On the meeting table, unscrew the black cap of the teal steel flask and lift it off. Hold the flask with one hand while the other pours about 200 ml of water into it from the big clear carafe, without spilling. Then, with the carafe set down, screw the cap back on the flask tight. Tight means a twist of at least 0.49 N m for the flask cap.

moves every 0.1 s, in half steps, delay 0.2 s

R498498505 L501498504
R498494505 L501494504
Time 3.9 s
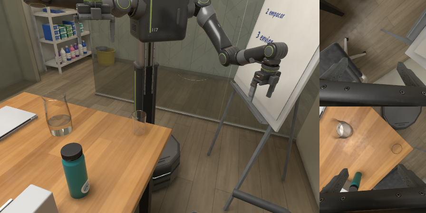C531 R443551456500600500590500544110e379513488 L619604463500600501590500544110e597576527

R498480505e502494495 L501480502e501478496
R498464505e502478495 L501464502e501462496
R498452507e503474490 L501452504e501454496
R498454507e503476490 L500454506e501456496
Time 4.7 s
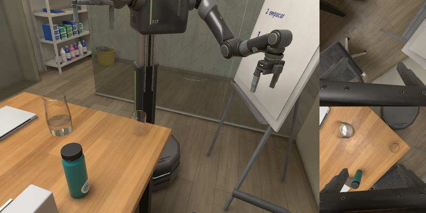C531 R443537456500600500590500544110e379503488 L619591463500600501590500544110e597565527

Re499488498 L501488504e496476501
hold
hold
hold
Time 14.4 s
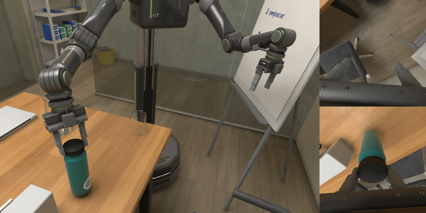C531 R442612377520595477575500566060e428552464 L611591457483598497580516558098e596557526

R555484517500482500500 L459518485498476530500
R556486516499482498500 L459518485500476530500
R557492518499482498500 L459518485500478530500
R555494519500484500500 L461516486499478528500
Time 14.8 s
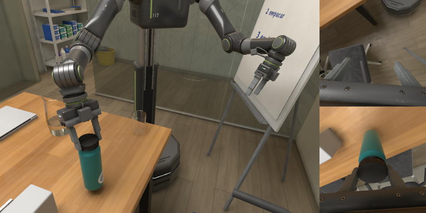C531 R453609380523595480566500575060e430554465 L603596453464593492565531570098e596557526

R555494519500484500500 L461516486499476528500
R556494521499484498500 L461516486500476530500
R556494521499484498500 L463516485500476530500
R553496520500484500500 L463514485499476528500
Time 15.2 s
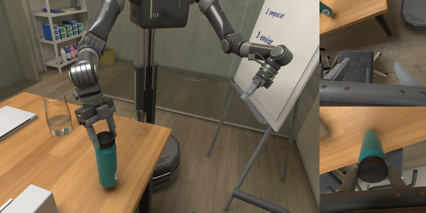C531 R465609383525595483556500583060e435557465 L594600449447583484543543579098e595558527

R555494519500484500500 L463514483499476528500
R556494521500486500500 L463512483500476530500
R556494521500486500500 L463514485500476530500
R554494522500484500500 L465512485499476528500
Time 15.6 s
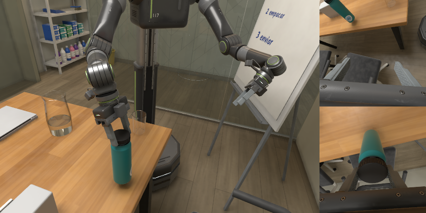C531 R479609388528595487545500590060e443560466 L585604444433568471514550585098e593561528

R554494522499484498500 L465512485499476528500
R554492522499484498500 L465512485500476530500
R554492522500484500500 L465512485500476530500
R554494522500486500500 L466512486499476528500
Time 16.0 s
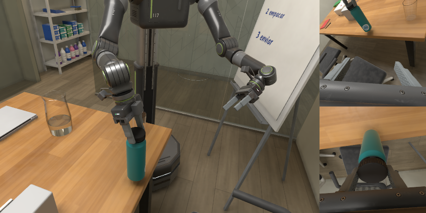C531 R491609392530595490533499594060e449562467 L577607439426552457486551585098e590565530

R554494522498486501500 L466512486499476528500
R555492523498484501500 L466510486499476528500
R554490522500484500500 L468510486501476527500
R554492522500486500500 L468510486502476529500
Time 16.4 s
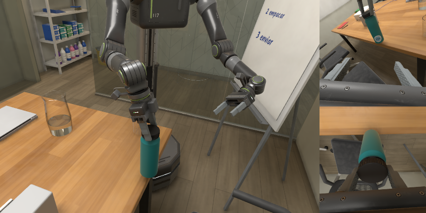C531 R503608396530595493522500598060e457563468 L569611434426535443460545580098e584569532

R552492522500486500500 L468508486502476529500
R553492524499484498500 L466508488501476527500
R553492524499484498500 L469508490501476527500
R551494525500486500500 L469508490501474527500
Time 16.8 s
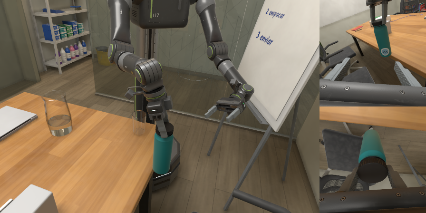C531 R513607400531595496512500599060e463562468 L563613430430522432440535572098e580571532

R553492524500486500500 L469508490501474527500
R553490524500484500500 L467506490501476527500
R552492527500484500500 L468504494503476527500
R552492527500486500500 L473504496504478524500
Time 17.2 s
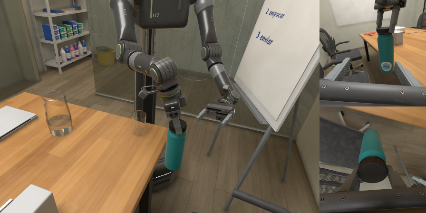C531 R525607405531595500500500600060e471562469 L556616427441508419422519559098e573574533

R550492527500486500500 L478502497503480520500
R548494530500486500500 L482498498501484516500
R549494532500486500500 L486498503502490512500
R546494535500486500500 L493496504
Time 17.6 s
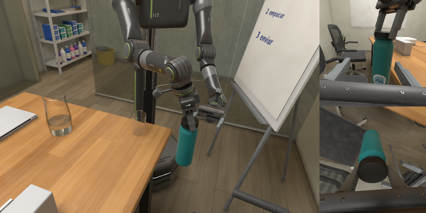C531 R537606411531595504488500599060e481560471 L550618424456501410410502544098e564575533

R542496541500486500500 L498496505500498500500
R537496546500488500500
R530496549500490500500 L500494506
R525496548500492500500
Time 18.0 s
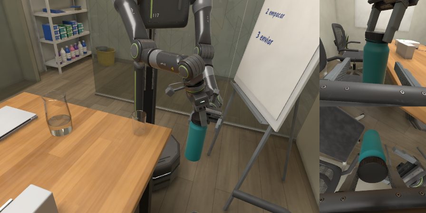C531 R547606419530595507477500597060e487560475 L549618424458500409409500542098e563576534

R523496547 L500494506
R518496540500498500500
R513498531499496498500
R510496522
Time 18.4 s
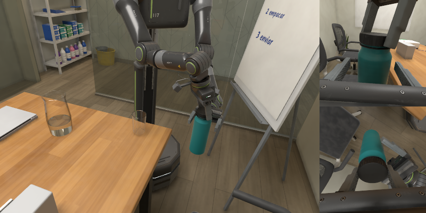C531 R552606428529595508474500596060e491565481 L549618424458500409409500542098e563576534

R506498517
R503496509
hold
hold
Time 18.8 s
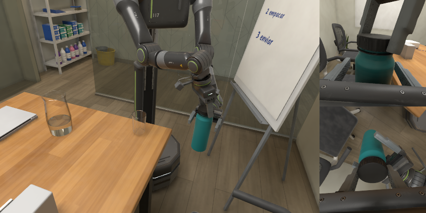C531 R553606432530595509472500596060e491566484 L549618424458500409409500542098e563576534

hold
hold
R499496503
R498496501
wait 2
L499494504500500500460
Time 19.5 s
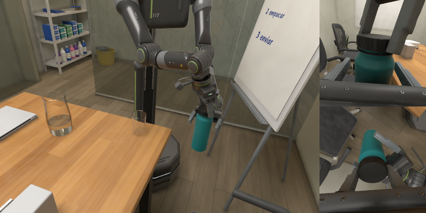C531 R553606431530595509472500596060e491566484 L549618424458500409409500542098e563576534

L500494506500500500460
L498494507500500500460
hold
L498496505500500500460
L499496504500500500460
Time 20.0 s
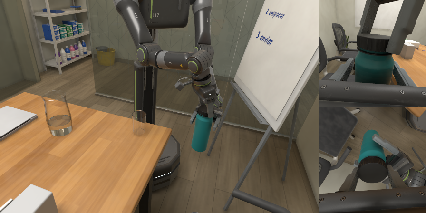C531 R553606431530595509472500596060e491566484 L549618424458500409409500542069e562576534

L501496504500500500490
L501494504500500500490
L499494504500500500490
hold
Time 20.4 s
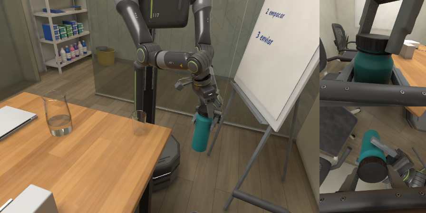C531 R553606431530595508472500596060e491566484 L549618424458500409409500542066e563576534

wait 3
R499498504500500500516
hold
L499494504
L499494504
hold
hold
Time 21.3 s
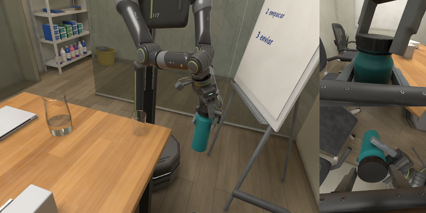C531 R554606431530595508472500596076e491566484 L549618424458500409409500542066e563576534

R497498503499500503500
R496498501496498514500
R496496501495496523500
R497494503492498526500
R497492503492498526500
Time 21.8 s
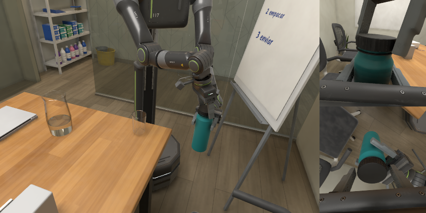C531 R553606431523597507471500596076e495564483 L549618424458500409409500542066e563576534

R497492503492496526500
R494492500493506523500
R497496503496544514500
R497498503499582504500
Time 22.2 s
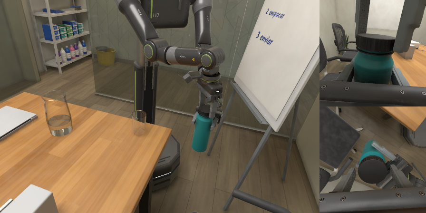C531 R553605431506600502470500595076e500560484 L549618424458500409409500542066e563576534

R497498503500596500500
R496498501500598500500
R499498503500598500500
R499498503500598500500
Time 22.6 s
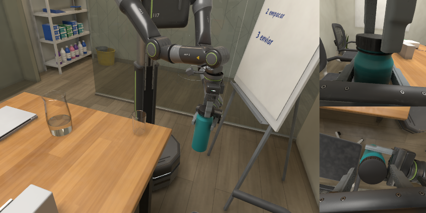C531 R552605431500600500520500598076e502559484 L549618424458500409409500542066e563576534

R499498504500598500500
R499498504500598500500
R499496503500598500500
R499496503499598498500
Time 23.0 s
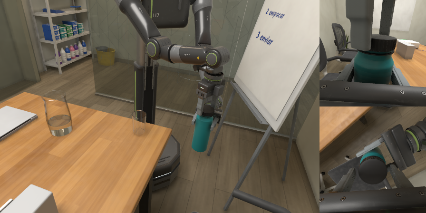C531 R552605431500600500587500550076e502558484 L549618424458500409409500542066e563576534

R497498503499598498500
R497498503500598500500
R497498503500600500500
R499498503500598500500
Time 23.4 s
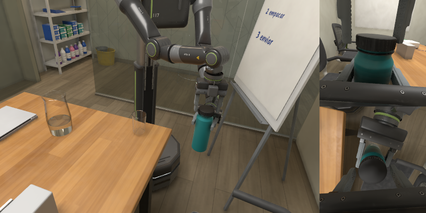C531 R552605431500600500597500477076e502559484 L549618424458500409409500542066e563576534

R499498504500598500500
R499498504500598500500
R499498503500598500500
R497498503500598500500
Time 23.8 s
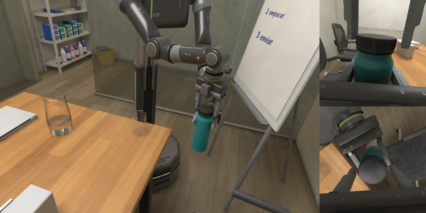C531 R552605431500600500555500416076e502559484 L549618424458500409409500542066e563576534

R497498503500598500500
R499498503500588500500
R499496503498552501500
R499496504498518501500
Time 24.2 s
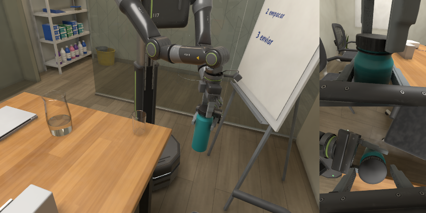C531 R552605431500600501492501400076e502559484 L549618424458500409409500542066e563576534

R499498504
R497498503500498500460
R497498503500498500460
R499498503500500500460
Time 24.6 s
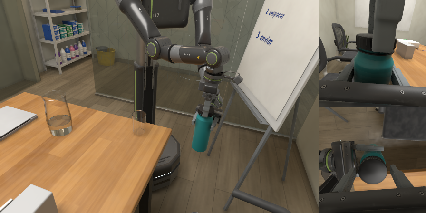C531 R553605431500600500468500405076e502559484 L549618424458500409409500542066e563576534

hold
hold
R497498503500500500460
R497498503500500500490
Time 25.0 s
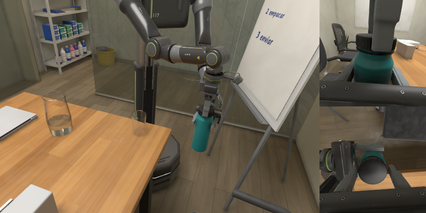C531 R553605431500600500469500405062e502558484 L549618424458500409409500542066e563576534

R497498503500500500490
R497498503500500500490
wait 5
R499498504500496500500
R499498504500472500500
R498498505500442500500
R498496505500414500500
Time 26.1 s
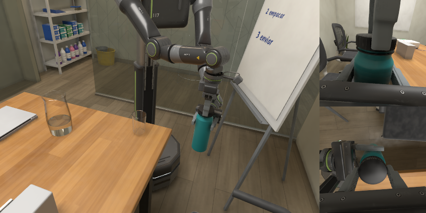C531 R553605431500600500471500404061e502558484 L549618424459500409409501541066e562576535

R498496505500398500500
R499496503500392500500
R499496503500394500500
R497496503500396500500
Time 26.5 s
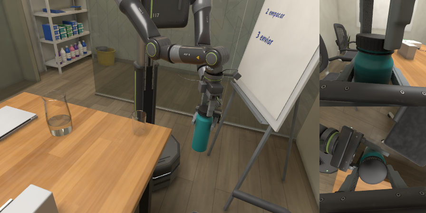C531 R552605431500600500525500403061e502559484 L549618424459500409409500541066e562576534

R498496505500396500500
R498496505501396502500
R497494503501396502500
R499494503501396502500
